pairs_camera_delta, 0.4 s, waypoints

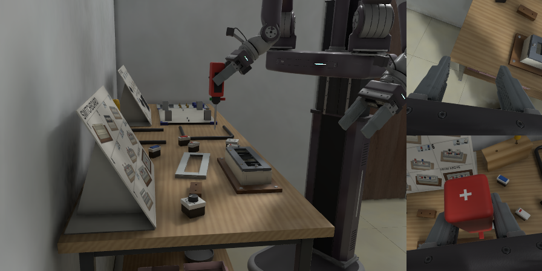R 40 -181 1165, -77 64 -1, -21 -23 95, 46. L 360 -21 852, -67 74 -3, -32 -26 91, 66. Base. Camera 398, 2 -97 -25

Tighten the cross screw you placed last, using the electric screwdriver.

R: position x=+73 y=+32 z=+3 rotation rx=-0.5 ry=+3.5 rz=+0.9 grip=-11 | L: position x=+0 y=+0 z=+0 | base forward=+0 left=+0 turn_left=+0.0
